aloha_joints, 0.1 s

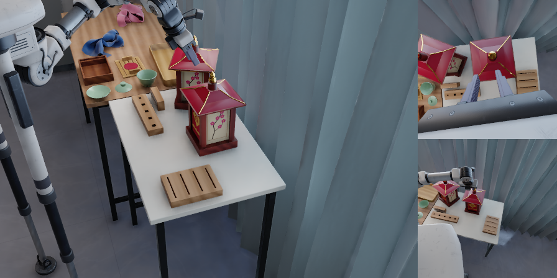R joints -18 109 71 111 90 93 -77, 642 -313 350, 39 -15 -91, -31 -95 3, 36. Torso joints 630. Camera -260 -1274 1090, 55 54 -63, 71 -71 1
[-0.321, 1.897, 1.242, 1.935, 1.563, 1.628, -1.351, 0.32, 0.630]

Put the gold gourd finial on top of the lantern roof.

[-0.375, 1.898, 1.196, 2.035, 1.526, 1.652, -1.402, 0.32, 0.629]
